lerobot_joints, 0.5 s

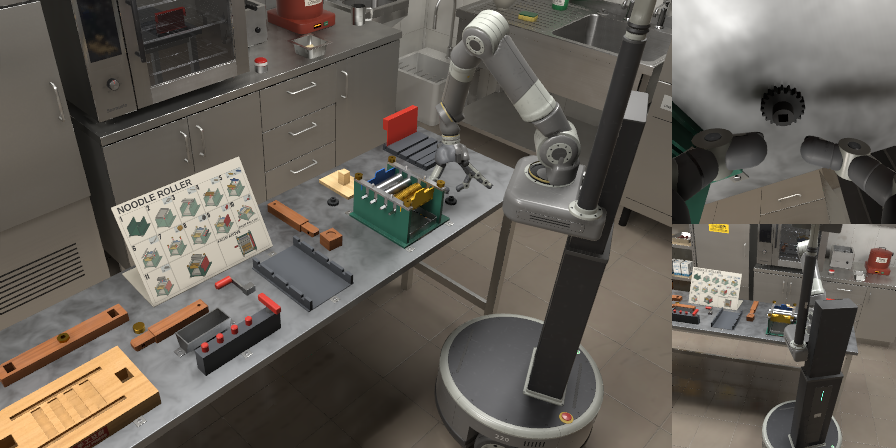R joints -14 35 -39 133 28 49 71, 361 -93 898, -19 18 -97, -79 -61 5, 24, tips 0 -25 157, 30 123 159, 0 22 160, -30 122 159. Torso joints 815. Base. Camera 1 1775 2115, 32 -74 -59, -92 -40 1
{"j1.pos": -14.1, "j2.pos": 34.8, "j3.pos": -39.2, "j4.pos": 133.1, "j5.pos": 28.5, "j6.pos": 48.9, "j7.pos": 70.8, "grip.pos": 16, "thumb_x.pos": 0.0, "thumb_y.pos": -24.6, "thumb_z.pos": 157.5, "index_x.pos": 30.3, "index_y.pos": 122.7, "index_z.pos": 158.8, "middle_x.pos": 0.0, "middle_y.pos": 22.5, "middle_z.pos": 159.8, "ring_x.pos": -30.3, "ring_y.pos": 122.1, "ring_z.pos": 159.3, "t1.pos": 815.4, "forward.pos": 0.0, "left.pos": 0.0, "turn_left.pos": 0.0}

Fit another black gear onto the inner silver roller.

{"j1.pos": -10.6, "j2.pos": 38.6, "j3.pos": -37.6, "j4.pos": 133.6, "j5.pos": 38.3, "j6.pos": 47.4, "j7.pos": 73.8, "grip.pos": 16, "thumb_x.pos": 0.0, "thumb_y.pos": -24.6, "thumb_z.pos": 157.7, "index_x.pos": 30.3, "index_y.pos": 125.1, "index_z.pos": 156.6, "middle_x.pos": 0.0, "middle_y.pos": 21.8, "middle_z.pos": 159.8, "ring_x.pos": -30.3, "ring_y.pos": 126.0, "ring_z.pos": 155.4, "t1.pos": 815.4, "forward.pos": 0.0, "left.pos": 0.0, "turn_left.pos": 0.0}
